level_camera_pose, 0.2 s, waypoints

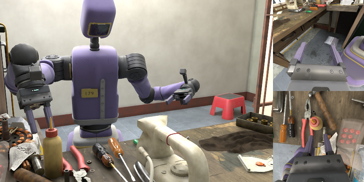R -215 236 623, 32 85 -41, -81 2 -59, 28. L 167 314 1134, -52 19 -83, -80 22 55, 68. Camera 339, 0 23 97, 100 -1 0
R446559406532585459419502441028 L542579533448519417420522555068

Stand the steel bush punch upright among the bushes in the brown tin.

R443566404524590464416501447028
